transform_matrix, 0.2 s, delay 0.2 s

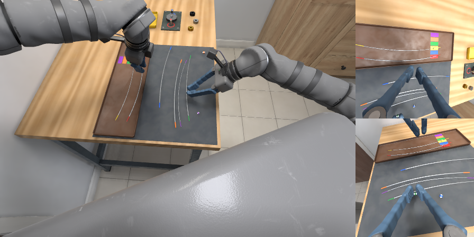R 442 -218 53, 33 64 -70, 89 -45 1, 7. L 574 -65 111, 34 3 -94, 78 -57 26, 7. Camera 80 -23 605, 43 -17 -89, -36 -93 0
right matrix: 0.313 0.892 0.328 0.442 0.624 -0.453 0.637 -0.218 0.716 0.005 -0.698 0.053; gripper: 0.007
left matrix: 0.528 0.780 0.337 0.574 0.822 -0.568 0.027 -0.065 0.212 0.263 -0.941 0.111; gripper: 0.007

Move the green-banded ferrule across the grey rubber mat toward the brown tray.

right matrix: 0.190 0.963 0.193 0.355 0.672 -0.271 0.690 -0.187 0.716 -0.002 -0.698 0.053; gripper: 0.005
left matrix: 0.893 0.236 0.384 0.535 0.299 -0.948 -0.113 -0.064 0.337 0.215 -0.916 0.121; gripper: 0.008
